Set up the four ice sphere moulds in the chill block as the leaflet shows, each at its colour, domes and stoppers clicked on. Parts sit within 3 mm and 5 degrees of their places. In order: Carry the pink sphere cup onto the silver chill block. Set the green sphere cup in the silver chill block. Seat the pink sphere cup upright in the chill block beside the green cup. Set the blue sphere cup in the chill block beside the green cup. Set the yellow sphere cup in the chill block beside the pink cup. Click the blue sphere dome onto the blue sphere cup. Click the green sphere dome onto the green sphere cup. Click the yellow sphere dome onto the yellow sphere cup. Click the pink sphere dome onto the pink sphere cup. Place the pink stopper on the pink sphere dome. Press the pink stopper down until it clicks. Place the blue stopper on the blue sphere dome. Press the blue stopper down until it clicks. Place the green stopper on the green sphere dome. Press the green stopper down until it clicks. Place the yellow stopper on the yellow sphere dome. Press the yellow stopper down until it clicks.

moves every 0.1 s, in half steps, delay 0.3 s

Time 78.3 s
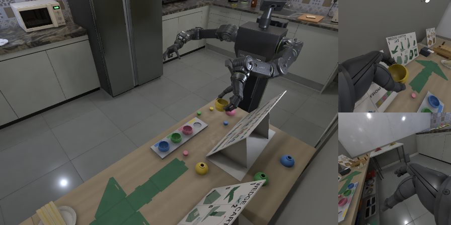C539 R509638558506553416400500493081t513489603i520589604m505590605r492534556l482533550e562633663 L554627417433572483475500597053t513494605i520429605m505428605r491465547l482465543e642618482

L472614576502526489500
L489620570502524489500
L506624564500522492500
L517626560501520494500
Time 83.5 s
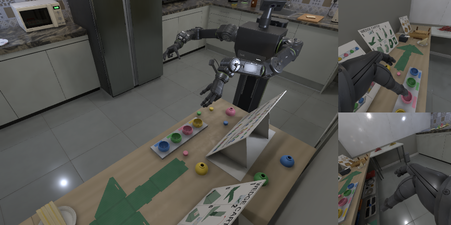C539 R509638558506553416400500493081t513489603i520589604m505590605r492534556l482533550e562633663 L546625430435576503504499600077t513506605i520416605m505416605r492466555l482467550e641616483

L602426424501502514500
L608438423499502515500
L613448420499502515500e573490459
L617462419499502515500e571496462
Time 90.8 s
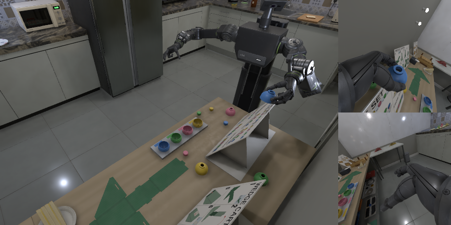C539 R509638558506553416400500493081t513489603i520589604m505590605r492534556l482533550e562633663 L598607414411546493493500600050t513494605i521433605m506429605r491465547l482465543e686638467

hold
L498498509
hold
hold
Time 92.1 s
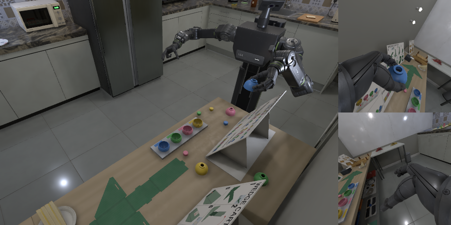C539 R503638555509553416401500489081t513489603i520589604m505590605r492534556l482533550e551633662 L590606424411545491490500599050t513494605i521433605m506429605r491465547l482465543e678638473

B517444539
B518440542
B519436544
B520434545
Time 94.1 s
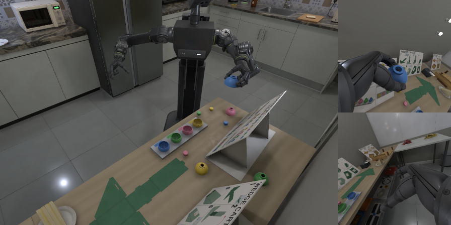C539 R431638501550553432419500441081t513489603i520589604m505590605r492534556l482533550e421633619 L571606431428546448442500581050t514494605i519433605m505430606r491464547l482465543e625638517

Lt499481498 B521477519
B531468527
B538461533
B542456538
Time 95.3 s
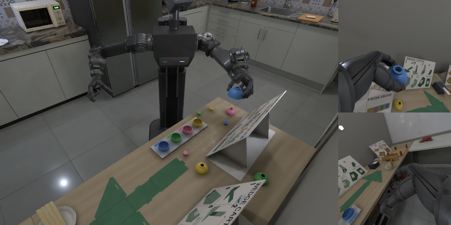C539 R418638446564553444434500425081t513489603i520589604m505590605r492534556l482533550e381633557 L570606408441546434425500567050t513494605i519433605m505430606r491464547l482465543e604638504

hold
hold
hold
hold
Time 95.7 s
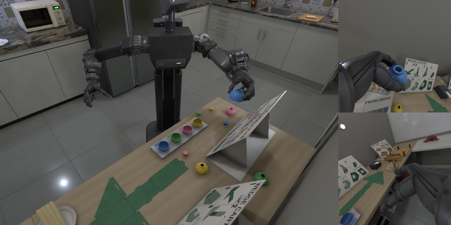C539 R418638442565553446436500423081t513489603i520589604m505590605r492534556l482533550e379633553 L571606407442545432424500565050t513494605i519433605m505430606r491464547l482465543e603638503

hold
hold
hold
hold
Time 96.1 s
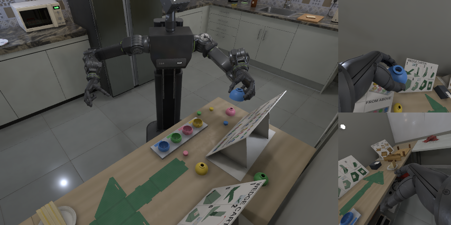C539 R418638441565553446436500423081t513489603i520589604m505590605r492534556l482533550e379633553 L571606407442546432424500565050t513494605i519433605m505430606r491464547l482465543e602638503

Lt499481498
hold
hold
L490510493501508498500
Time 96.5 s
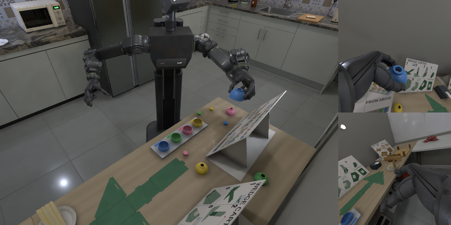C539 R418638441565553446436500423081t513489603i520589604m505590605r492534556l482533550e379633553 L571606407442546432424500565050t513494605i519433605m505430606r491464547l482465543e602638503

L474526481504516498500
L451548462506530494500
L433566448507538493500
L421578438508544491500
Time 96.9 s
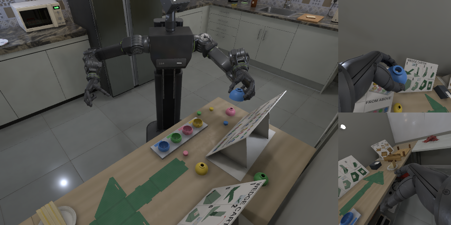C539 R418638442565553446436500423081t513489603i520589604m505590605r492534556l482533550e379633553 L569608406440546435426500568050t512494605i519433605m505430606r491464547l482465543e602638502

L413586435507546493500
L410590437506544492500
L407592445504542493500
L407596459503538492500
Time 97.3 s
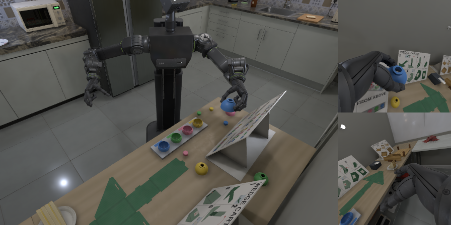C539 R418638441565553446436500424081t513489603i520589604m505590605r492534556l482533550e379633553 L559618398431551450441499581050t512494605i519433605m505430606r491464547l482465543e595639498

L406602476503536492500t502481498i500508499
L406606497502534494500
L406608514502532494500
L407608527501528496500
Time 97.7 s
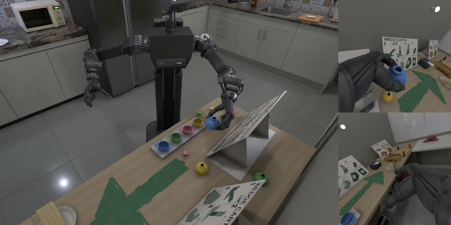C539 R418638441565553446436500424081t513489603i520589604m505590605r492534556l482533550e379633553 L541636389423556471464499593050t512494605i520433605m505430606r491464547l482465543e583639493

L409604535501524496500
L410602541502520497500
L413598543501518498500e468544515
L423584540501514498500
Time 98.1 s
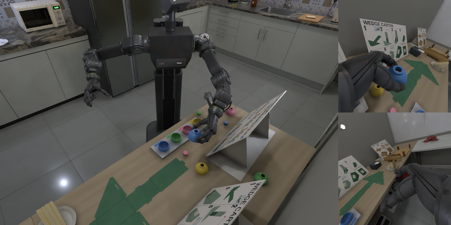C539 R418638441565553446436500423081t513489603i520589604m505590605r492534556l482533550e379633553 L525654393421559485480499598050t512494605i520433605m505430606r491464547l482465543e576645493

L440566532501510498500
L462540521
L482520512
hold
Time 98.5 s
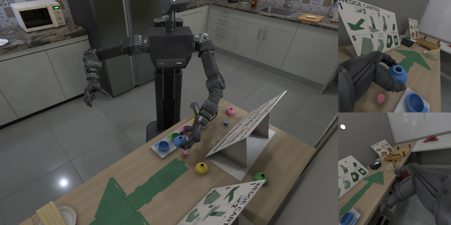C539 R418638441565553446436500423081t513489603i520589604m505590605r492534556l482533550e379633553 L513667398420560492488499599050t512494605i520433605m505430606r491464547l482465543e571652496

hold
hold
hold
hold
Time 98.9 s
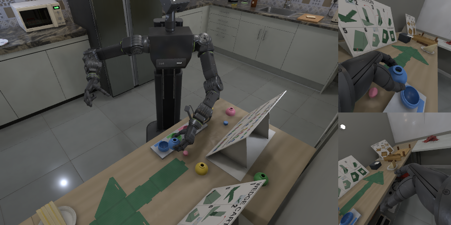C539 R418638441565553446436500423081t513489603i520589604m505590605r492534556l482533550e379633553 L510671400421560493490498599050t512494605i520433605m505430606r491464547l482465543e570653497

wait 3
L484502516498500499500
L464508529
L441518545498502496500
L431526550
L441534542499502497500
L462536528
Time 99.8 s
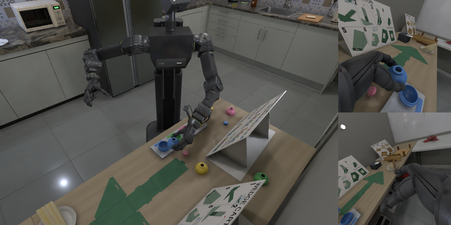C539 R418638441565553446436500423081t513489603i520589604m505590605r492534556l482533550e379633553 L506672403421561493490499599050t512494605i520433605m505430606r491464547l482465543e569656498

L483532515
L496526507
L499522504
L501518503
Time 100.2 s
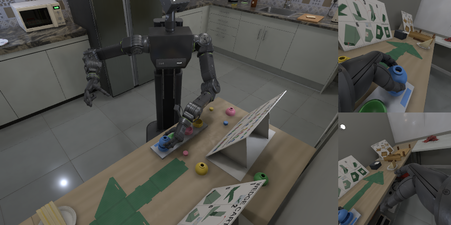C539 R418638441565553446436500423081t513489603i520589604m505590605r492534556l482533550e379633553 L497678409422562493491499600050t513494605i520433605m505430606r491464547l482465543e566660501

L501512503
hold
hold
hold
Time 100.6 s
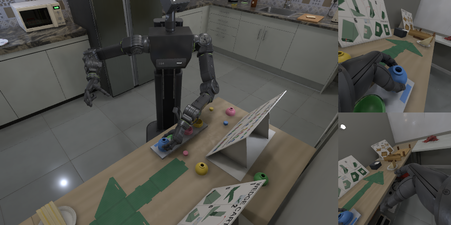C539 R418638441565553446436500423081t513489603i520589604m505590605r492534556l482533550e379633553 L497682409422562493491499600050t513494605i520433605m505430606r491464547l482465543e566661501

L503502502t502468494i498515498m500517496r500500501
Lt504453485i497523495m500524492
L501510503t504451483i497524494m500525491
L501516503t504451482i497525493m499527491
L499522502r500500499
L499528502501500498500
hold
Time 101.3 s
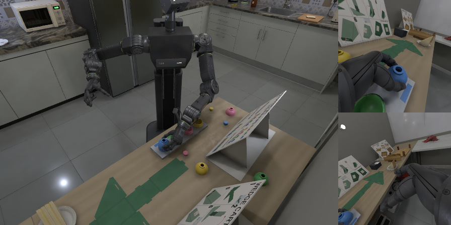C539 R418638442565553446436500423081t513489603i520589604m505590605r492534556l482533550e379633553 L497682409422562493491500600049t516493605i520434605m506430605r491464548l482465543e566661501

hold
hold
hold
hold
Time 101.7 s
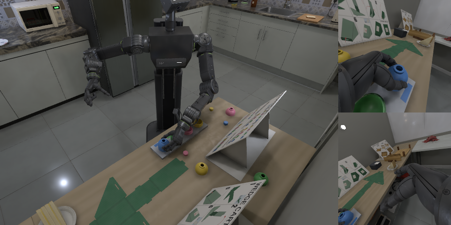C539 R418638442565553445436500423081t513489603i520589604m505590605r492534556l482533550e379632552 L497683409422561492491501600048t518493605i520433605m506431605r491464547l482465543e565661501

hold
hold
L501510503t499463490i498518496m499518495
L501502503t499489499i499505499m500506499
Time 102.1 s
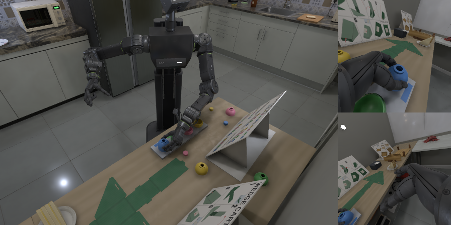C539 R418638442565553445436500423081t513489603i520589604m505590605r492534556l482533550e379632552 L497683409422562492491501600048t519493605i520433605m506431605r491464547l482465543e565661502

L501498503t500501500i500499500m500499500
L502496504t500501500i499499500
L507478504t500501500i499498500m500499500
L516456506t499505499i499494500m500494500r500500501l500500501
L533426505499496502500t496509499i500488500m500487500r500501503l500501503
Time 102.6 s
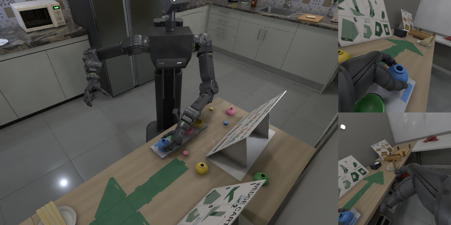C539 R418638441565553446436500423081t513489603i520589604m505590605r492534556l482533550e379632552 L497683409422562493491500600053t519496605i521432605m506429605r491464547l482465543e565662502

L554410505499492502500t495511499i500485500m500484500
L576400505501486503500t496507500i500490500m499490500r500501505l501501504e559484501
L592400506499480504500t497502501i500496500m499497500l500500503e565482503
L602402506498478506500m500502500r500500503
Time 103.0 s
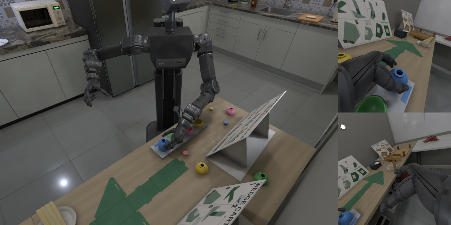C539 R418638441565553446436500423081t513489603i520589604m505590605r492534556l482533550e379633553 L500676409422562492490500599069t517503604i520422605m506420605r492465549l482466545e570660501

L608406504498476506500r500500502l500500501
L610410504498476506500l500500501
L613412503498474506500r500500501
L616416503498472506500r500500501
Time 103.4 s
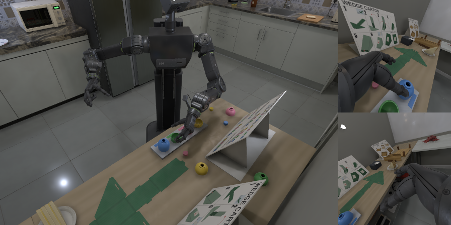C539 R418638441565553446436500423081t513489603i520589604m505590605r492534556l482533550e379633553 L514660409422560483479500598080t513507604i520415605m505414605r492466553l482466548e580658502

L619418502497472505500l501500501
L620420503497472505500r500501501
L620422503497470505500
L620426503496470507500l500501500
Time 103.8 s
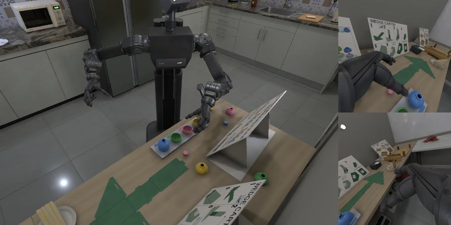C539 R418638441565553446436500423081t513489603i520589604m505590605r492534556l482533550e379633553 L535644409424558470463500593079t513506605i520415605m506415605r492466555l482466549e589655504

L620426503496468507500
L622426504496468507500e544468510
L621424506497466505500e542464509
L620424508495466504500e540462508
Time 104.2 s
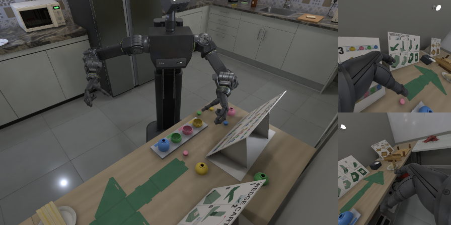C539 R418638441565553446436500423081t513489603i520589604m505590605r492534556l482533550e379633553 L552633408428555458449500586078t513506605i520415605m506415605r492467556l482467550e597651506

L620426508495464504500
L621428506494464506500
L619428505494464506500
L619430502492464504500
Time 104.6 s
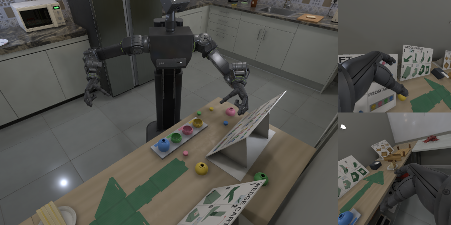C539 R418638441565553446436500423081t513489603i520589604m505590605r492534556l482533550e379633553 L572621408436552443434500575078t513506605i520415605m506415605r492467556l482467550e604645508

L614434502493464503500
L600444502493468503500
L580454503496472502500
L549470502
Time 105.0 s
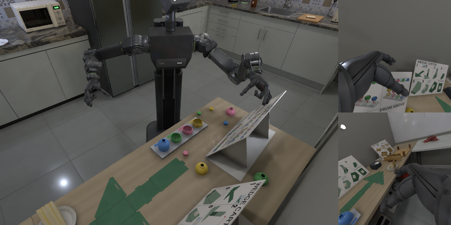C539 R418638441565553446436500423081t513489603i520589604m505590605r492534556l482533550e379633553 L592609408447548430420500561078t513506605i520415605m506415605r492467556l482467550e608639508

hold
L508494503
hold
hold
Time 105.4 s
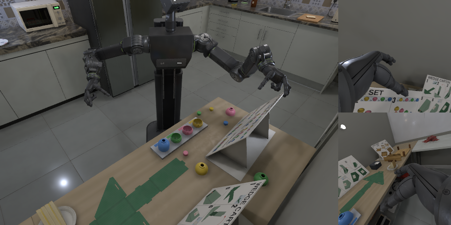C539 R418638441565553446436500423081t513489603i520589604m505590605r492534556l482533550e379633553 L605602407457546422413500549078t513506605i520415605m506415605r492467556l482467550e609636507

hold
hold
L499500502
hold
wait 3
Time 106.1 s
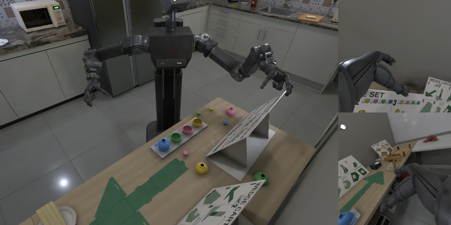C539 R418638441565553446436500423081t513489603i520589604m505590605r492534556l482533550e379633553 L605602407457546422412500548078t513506605i520415605m506415605r492467556l482467550e609636507

B497504497
B492512491
B486521483
B481529477
B477536471
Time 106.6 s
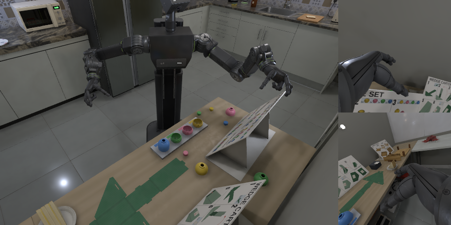C539 R418639443564553445435500424081t513489603i520589604m505590605r492534556l482533550e381633556 L604602407457546423413501549078t513506605i520415605m506415605r492467556l482467550e610636507

B473543466
B469549461
B466554457
B464557454
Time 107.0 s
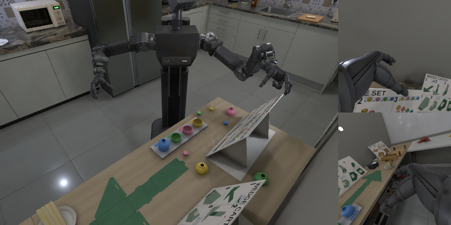C539 R423638464559553439428500431081t513489603i520589604m505590605r492534556l482533550e394633576 L605602411449546427418500557078t513506605i520415605m506415605r492467556l482467550e618636509

B462560453
B462561452
B462560452
B464558454
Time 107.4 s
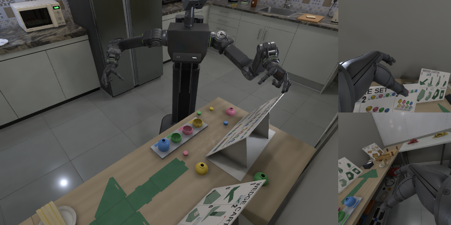C539 R431638489551553433420500439081t513489603i520589604m505590605r492534556l482533550e417633606 L605602415441546433425500566078t513506605i520415605m506415605r492467556l482467550e631636511

B465555457
B468551460
B471545464
B475538469
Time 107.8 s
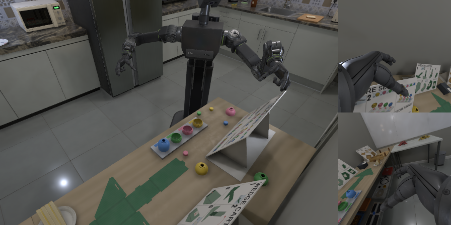C539 R444638517542553426413500451081t513489603i520589604m505590605r492534556l482533550e446633634 L607602419433546442435500576078t513506605i520415605m506415605r492467556l482467550e645636511

B480531475
B485523481
B490515488
B496507494
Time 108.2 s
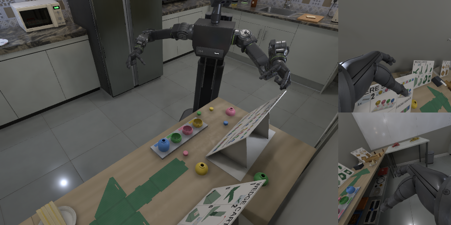C539 R455638534535553423409500459081t513489603i520589604m505590605r492534556l482533550e468632651 L608602422427545448442500581078t513506605i520415605m506415605r492467556l482467550e654636511

B499506496
B500513492
B500523486
B500533479
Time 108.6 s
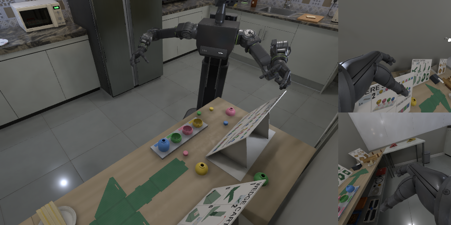C539 R457638538533553422408500462081t513489603i520589604m505590605r492534556l482533550e474632655 L607602422426546450444500583078t513506605i520415605m506415605r492467556l482467550e656636510

B499543474
B499551469
B500557465
B501563461
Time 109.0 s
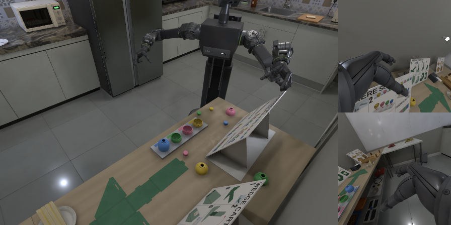C539 R467638542527553420405500468081t513489603i520589604m505590605r492534556l482533550e488633657 L609602416423546455450500586078t513506605i520415605m506415605r492467556l482467550e663636502

B501567458
B501570456
B500571456
B500571456
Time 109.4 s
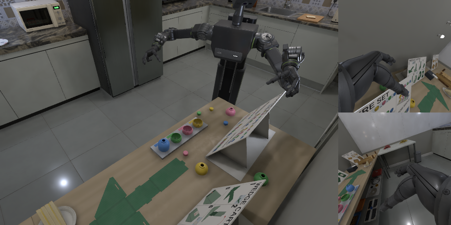C539 R483638546518553417402500479081t513489603i520589604m505590605r492534556l482533550e516633658 L610602405418546464460500592078t513506605i520415605m506415605r492467556l482467550e673636484

B500569457
L500500502 B501565459
B500561462
B500555466
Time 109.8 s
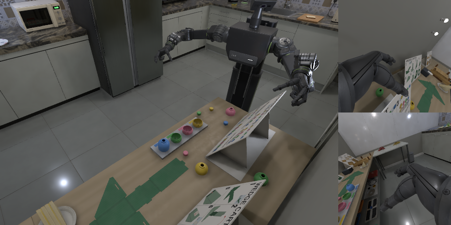C539 R502638549507553416400500491081t513489603i520589604m505590605r492534556l482533550e549633656 L610602393415546475472500596078t513506605i520415605m506415605r492467556l482467550e682636463

B500547470
B500539476
B499530481
B500520487
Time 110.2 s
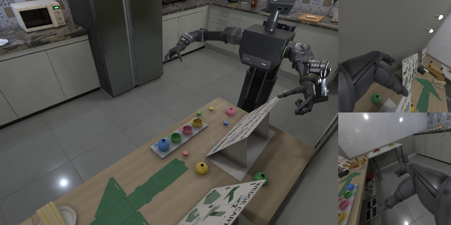C539 R516638549499553416400500501081t513489603i520589604m505590605r492534556l482533550e574633651 L609602383412545483481500598078t513506605i520415605m506415605r492467556l482467550e687636446

B500510494
hold
hold
hold
